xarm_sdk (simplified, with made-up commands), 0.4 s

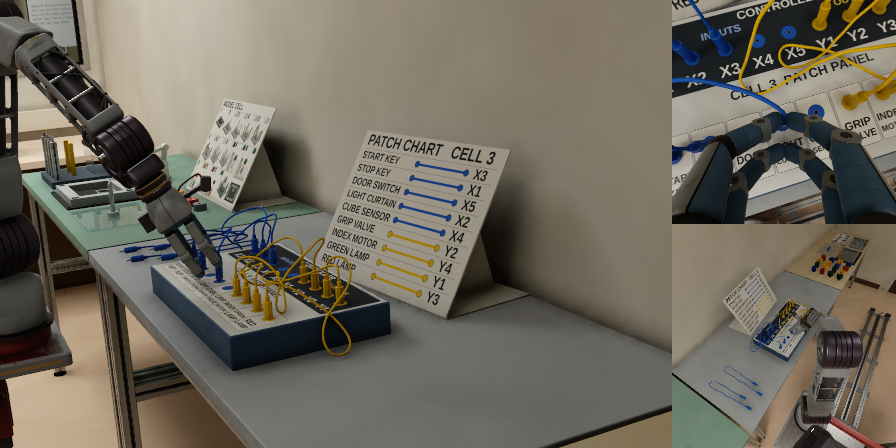R 637 -365 89, 45 -13 -88, -26 -97 1, 0, tips 19 -7 146, 18 9 146, -18 5 146, -18 -5 146. Base. Camera 219 -1824 510, 41 88 -23, 90 -43 -6
arm.set_servo_cartesian([637.2, -364.8, 89.4, 179.2, -27.9, -14.7])
arm.set_gripper_position(1)
arm.move_thumb(18.8, -7.2, 146.0)
arm.move_index(18.4, 8.9, 145.7)
arm.move_middle(-18.4, 5.2, 145.9)
arm.move_ring(-18.4, -5.5, 145.8)
base.move(0.0, 0.0, 0.0)

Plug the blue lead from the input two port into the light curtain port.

arm.set_servo_cartesian([637.0, -363.2, 74.3, 179.7, -26.8, -14.8])
arm.set_gripper_position(0)
arm.move_thumb(18.5, 4.6, 140.5)
arm.move_index(18.4, -9.1, 138.0)
arm.move_middle(-18.4, -11.8, 136.8)
arm.move_ring(-18.4, 10.3, 138.4)
